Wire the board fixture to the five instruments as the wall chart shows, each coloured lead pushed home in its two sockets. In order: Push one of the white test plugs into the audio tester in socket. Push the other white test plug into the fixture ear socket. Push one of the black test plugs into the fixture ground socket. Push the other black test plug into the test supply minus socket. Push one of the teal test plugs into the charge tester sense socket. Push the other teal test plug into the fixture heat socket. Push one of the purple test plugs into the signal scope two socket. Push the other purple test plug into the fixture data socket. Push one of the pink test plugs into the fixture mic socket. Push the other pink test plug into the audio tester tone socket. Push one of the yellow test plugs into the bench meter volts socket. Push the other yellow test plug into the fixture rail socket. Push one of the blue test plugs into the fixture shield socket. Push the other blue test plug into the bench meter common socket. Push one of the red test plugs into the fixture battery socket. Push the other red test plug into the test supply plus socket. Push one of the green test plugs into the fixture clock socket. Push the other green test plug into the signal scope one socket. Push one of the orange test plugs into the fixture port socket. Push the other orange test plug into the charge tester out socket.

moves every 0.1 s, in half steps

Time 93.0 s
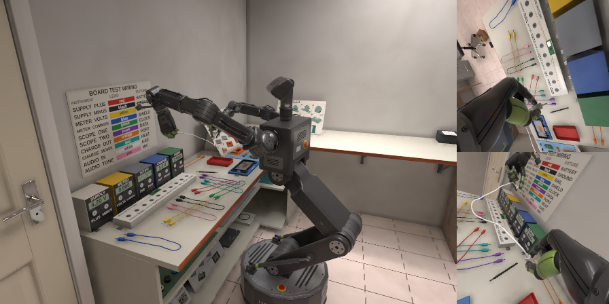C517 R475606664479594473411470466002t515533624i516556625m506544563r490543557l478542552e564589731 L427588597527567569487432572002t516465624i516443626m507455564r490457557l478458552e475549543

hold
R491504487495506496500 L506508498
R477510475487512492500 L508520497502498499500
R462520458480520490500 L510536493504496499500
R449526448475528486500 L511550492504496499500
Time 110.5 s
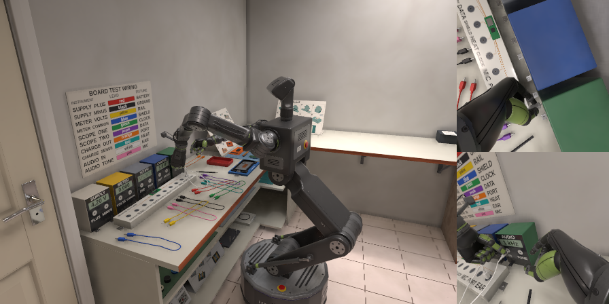C517 R445631661456558431410476537012t515528624i515566625m506543574r490541566l478539560e555612723 L423641629493568573529431566000t513461623i516441626m507455563r490457556l478458551e466557553

L488492511
L488490511
L489490513
L491492514
hold
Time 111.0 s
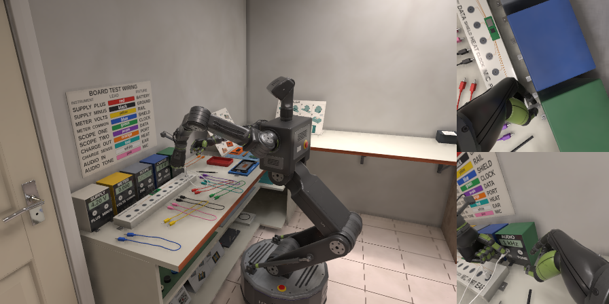C517 R445631661456558431410476537012t515528624i515566625m506543574r490541566l478539560e555612723 L422641629493568573529431566000t512461623i516441626m507455563r490457556l478458551e466557553

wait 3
Lt510467482i509540477
hold
hold
L492492516t508466482
L491490519
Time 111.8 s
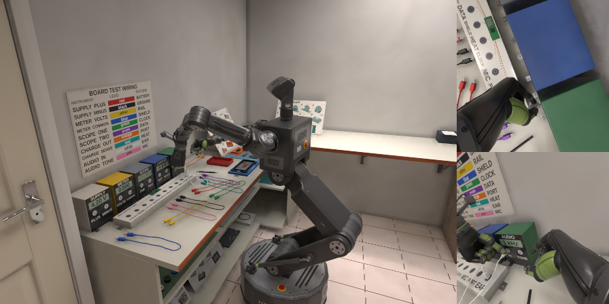C517 R445631661456558431410476537012t515528624i515566625m506543574r490541566l478539560e555612723 L422640629493568573529431566000t512460623i515440626m507455563r490457556l478458551e466557553

L491490519
hold
L491492514
L489492513
L489490513
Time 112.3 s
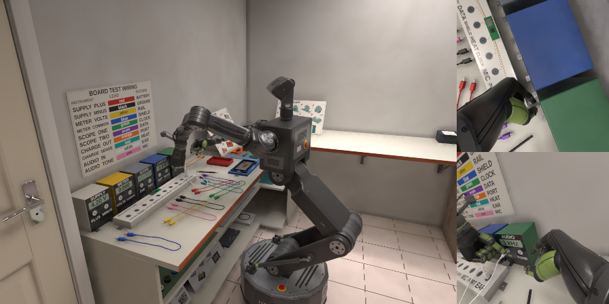C517 R445631662456558431410476537012t515528624i515566625m506543574r490541566l478539560e555612723 L422640630493568573529431566000t511458622i515439626m507455563r490457556l478458551e466557554

L489488513
L491488514
L496492515
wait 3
L495492511
hold
hold
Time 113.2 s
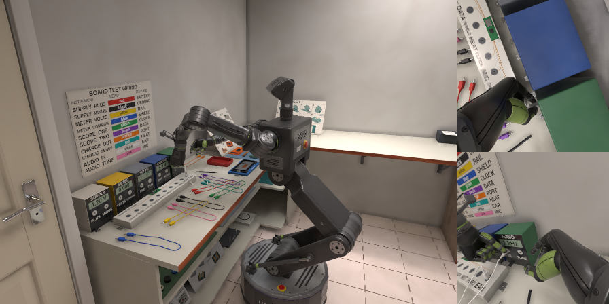C517 R445631662456558431410476537012t515528624i515566625m506543574r490541566l478539560e555612723 L422640630493568573529431566000t512458622i515438627m507455563r490457556l478458551e466557554

L500494507t503484493i504524491
L502496503t500501500i500501500
L503496500t500502500i500498500
L504496499t500503500i500496500
Lt501510501i500494499m500500502r500501502l500501501
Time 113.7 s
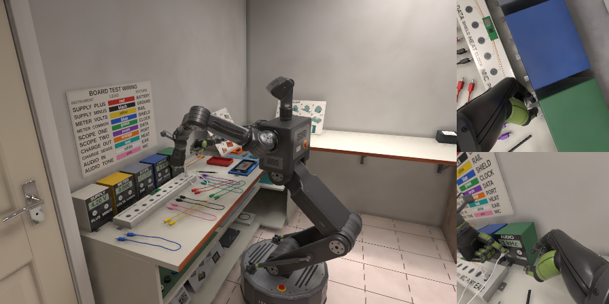C517 R445631662456558431410476537012t515528624i515566625m506543574r490541566l478539560e555612723 L422640630493567574530431565001t512460623i515435627m507455563r490457556l478458551e467557553

L504498499500500500500t502511501i500496498m500503504r500500504l501503503
Lt502509501i500499499m500500505r500501504l500501504
Li500502500m500501507r500502506l501501503
Lt501502501m500500506r500502505l500499504
Li500502500m499500505r500501504l501501504
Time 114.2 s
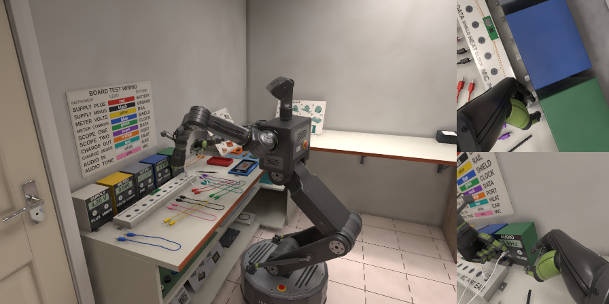C517 R445631662456558431410476537012t515528624i515566625m506543574r490541566l478539560e555612723 L422640630493567574530430565012t514472624i515433626m507457571r490460563l478460555e467557553

R504494502i500499500 L502494499l501501504
R507480510t500505499i501494499m500500499r500500499l500500499 L504478492m500500502r500500502
R514464519t500499500i500499500m500500501r500499500l501500500 L505458484
R519446526499504498500t500505499i500494499m500500499r500500499l500500499 L507436482i500501500
R521440529498510494500t499499501i499502501m500500501r500500501l500500501 L508426487503500500500
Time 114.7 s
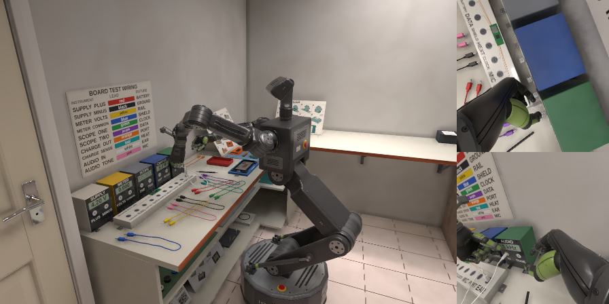C517 R447626665456558431410476538009t515529624i516563625m506543574r490540566l479539559e557607726 L422634628493567574530430565012t515472625i515433626m507457574r490460566l479461559e469554548

R518452521499520488500 L506438501506500501500
R512470513497528482500t500498501e494484499 L505458514507500500500
R505486506496534481500i500501500e484490492 L503472525507500500500
R501492502499536481500e474490485 L504478532509500498500
R500498497500536483500e467490479 L506484538509500498500
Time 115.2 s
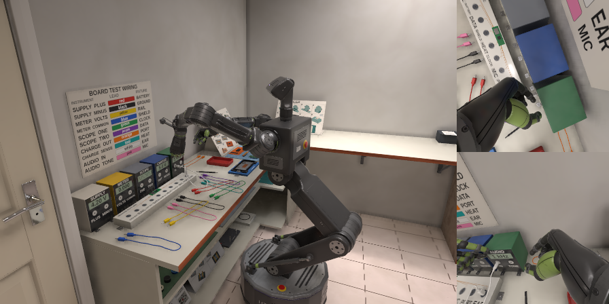C517 R449617669447563443422490562010t515529625i515564626m506543574r490540566l478539560e556602725 L423621631493562578529426561012t515472625i515434626m507457574r490460566l479461559e471552547

R501504492501536484500 L505490541509500498500
R500510490501538487500 L505496541507500500500
R497510490502536489500 L504498539508500501500
R498508491501528492500 L502496530508500501500
R499506496501518494500 L498496521
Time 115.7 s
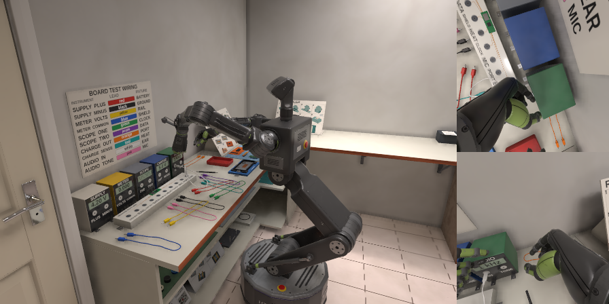C517 R448619667439570462445498584010t515529625i515564626m506543574r490540566l478539560e545601717 L425620640493556582528422556013t515472625i514431626m507457574r490460566l479461559e470552552

L495496516i501504499
hold
Li501505499
Li501506499
Li501507499
Li501508499
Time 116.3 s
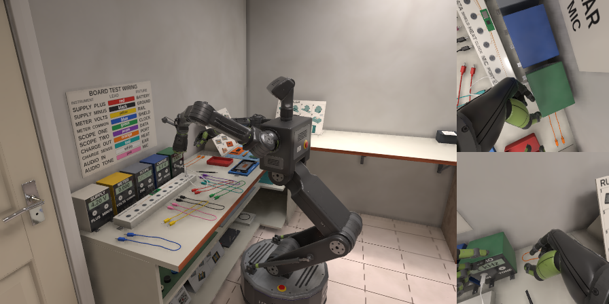C517 R448620667439571464448498585010t515529625i515564626m506543574r490540566l478539560e544601716 L425620641494557582528422556014t515472625i514431626m507457574r490460566l479461559e469552553

R498500504 Li502509499
R496502505 L493496510i502509498
Re500492500 Li502509498
Li502510498e496508498
hold
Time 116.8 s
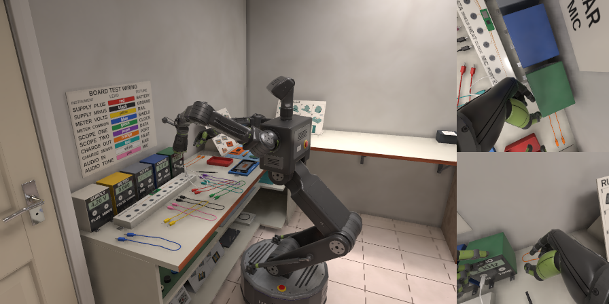C517 R448620668439570464448498585010t515529625i515564626m506543574r490540566l478539560e544600716 L425620641494557582528422556013t515472625i514432626m507457574r490460566l479461559e469552553

Li502510498
L496490508i502509498
L505488504i502510498
L518480497
L531470488
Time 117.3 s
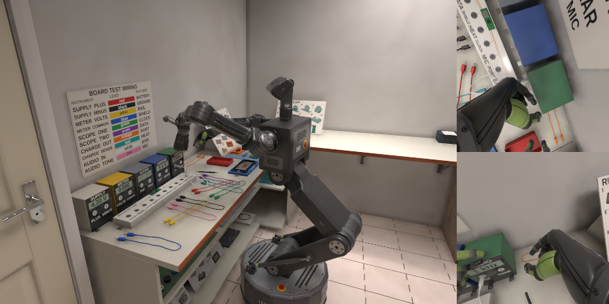C517 R447621669439571464448499585010t515529625i515564626m506543574r490540566l478539560e544600717 L427617642493555583528421555008t515472625i516442624m507457574r490460566l479461559e470552552

L537462480i499496501
L537456480i499493502
L531460485i499493502
L521472492
L515486497
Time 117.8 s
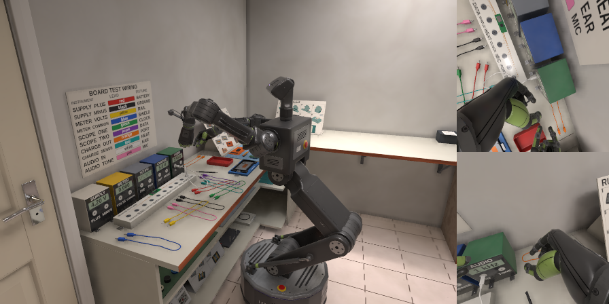C517 R448620668439571464448498585010t515529625i515564626m506543574r490540566l478539560e544600716 L434608637493555583529421554011t515472625i515435626m507457574r490460566l479461559e475548545

hold
hold
hold
L503496500
hold
hold
L503498500
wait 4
L506498501
hold
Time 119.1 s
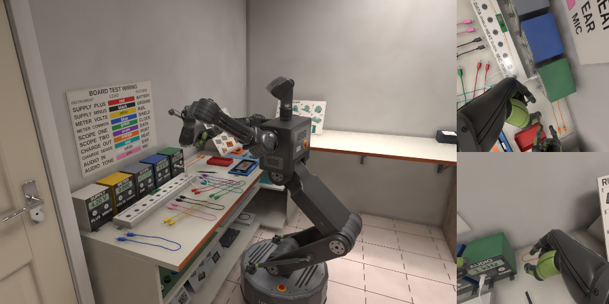C517 R448621668439571464448499585010t515529625i515564626m506543574r490540566l478539560e544600716 L435608637493555583529421554011t515472625i515435626m507457574r490460566l479461559e475548544

hold
hold
R515482507
R527466513500502500500
R540458518502508499500 L503496500
R545468514500516497500
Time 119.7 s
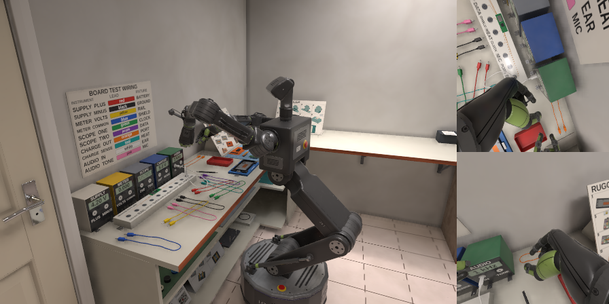C517 R452615671438571466450498587010t515529625i515564626m506543574r490540566l478539560e547598719 L435608637493555583529421554011t515472625i515435626m507457574r490460566l479461559e475548544

R526510495501526494500e480490483
R502554476501534494500 Le498502501
R490556473502528496500
R493532483502518499500
R501520494
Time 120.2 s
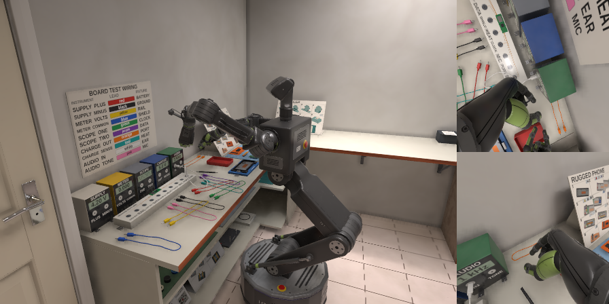C517 R454623667435573480470499596010t515529625i515564626m506543574r490540566l478539560e539599711 L435608637493555583529421554011t515472625i515435626m507457574r490460566l479461559e475548544

hold
hold
R503496500500500500500
hold
B498503498
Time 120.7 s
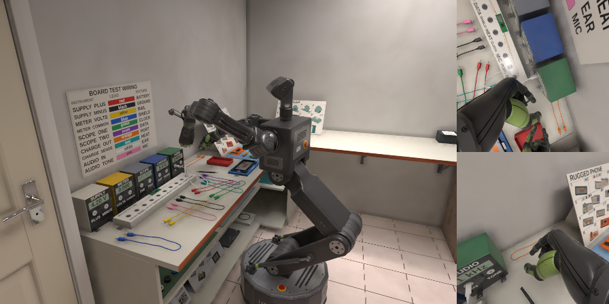C517 R454624667434573482473499596010t515529625i515564626m506543574r490540566l478539560e539599711 L435608637493555583529421554011t515472625i515435626m507457574r490460566l479461559e475548544

B495508496
B491515493
B488522490
B484528487
R499498496 B481533485
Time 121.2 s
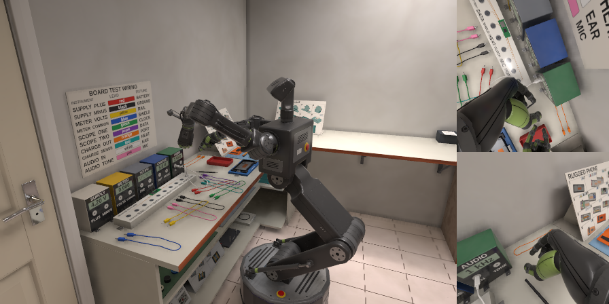C517 R455624659434573484476499597010t515529625i515564626m506543574r490540566l478539560e541599701 L435608630496555583531421553011t515472625i515435626m507457574r490460566l479461559e472548536

B478539483
B475543480
B472548478
B471552477
L502498499 B469555475
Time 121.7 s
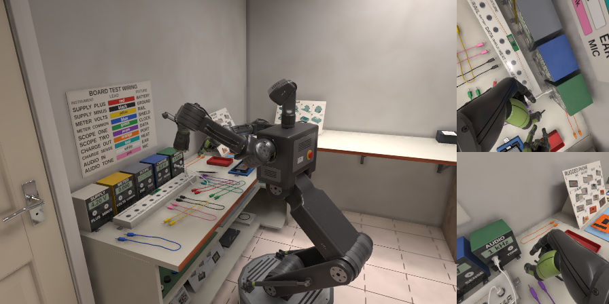C517 R455624639433573490484499599010t515529625i515564626m506543574r490540566l478539560e544599675 L433608612503555583535421551011t515472625i515435626m507457574r490460566l479461559e463548516

B468558473
B467560473
B466561472
B465561472
B465562472
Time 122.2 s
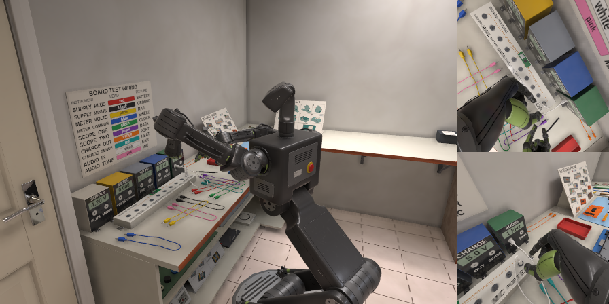C517 R454624613432573497495499600010t515529625i515564626m506543574r490540566l478539560e546599640 L429608589512555583540421547011t515472625i515435626m507457574r490460566l479461559e449548491

B466561473
B467560473
B468558473
B469556474
B471552476
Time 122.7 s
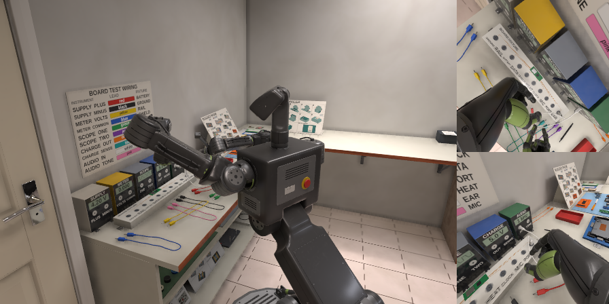C517 R449624589432573504505499600010t515529625i515564626m506543574r490540566l478539560e544599606 L422608567520555581545421542011t515472625i515435626m507457574r490460566l479461559e432548468

B473548478
B475544480
B477539483
B480533485
B484528487
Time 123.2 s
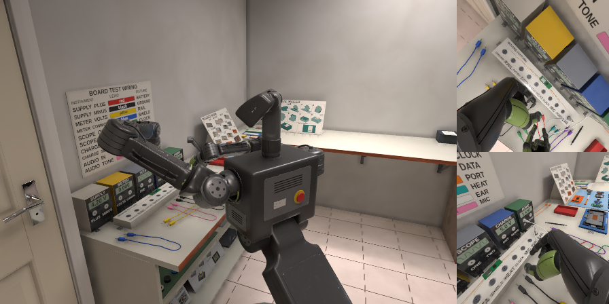C517 R445624573432573509512499599010t515529625i515564626m506543574r490540566l478539560e541599582 L417608553526555579548421539011t515472625i515435626m507457574r490460566l479461559e419548453

B488522490
B491516493
B494509496
hold
hold
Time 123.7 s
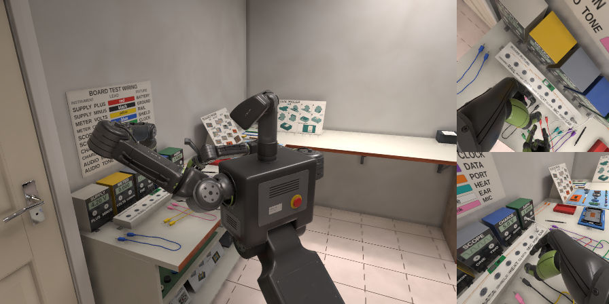C517 R444624569433573510514499599010t515529625i515564626m506543574r490540566l478539560e539599574 L415608549527555579548421538011t515472625i515435626m507457574r490460566l479461559e414548448

hold
hold
hold
hold
hold
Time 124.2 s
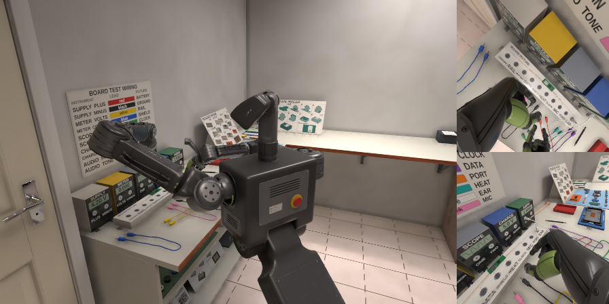C517 R444624569433573510514499599010t515529625i515564626m506543574r490540566l478539560e539599574 L415608549527555579548421538011t515472625i515435626m507457574r490460566l479461559e414548447

hold
R506506495500508500500
R510516490502516499500
R511534485500526497500
R514552482500534497500
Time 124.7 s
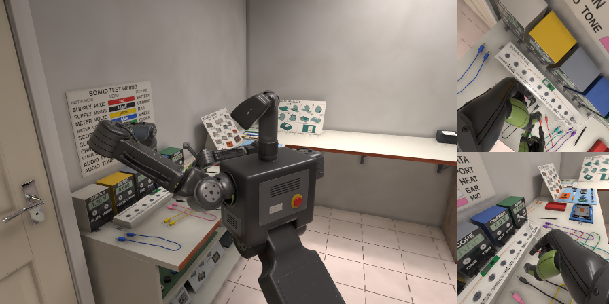C517 R446630567436574520528499596010t515529625i515564626m506543574r490540566l478539560e535602572 L415608549527555579548421538011t515472625i515435626m507457574r490460566l479461559e414548447

R511570485502532499500e464540472 L502498499
R507578490502524499500e474542475
R506562495500514500500e484532482
R505538496
R503514500
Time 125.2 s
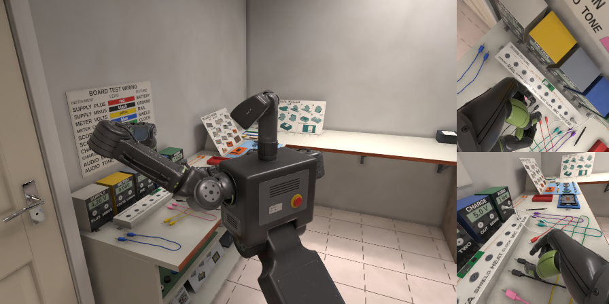C517 R447645565440574530543498590010t515529625i515564626m506543574r490540566l478539560e529611567 L415608549527555579548421538011t515472625i515435626m507457574r490460566l479461559e414548448

R503504500
hold
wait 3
R503496498
R504494495
hold
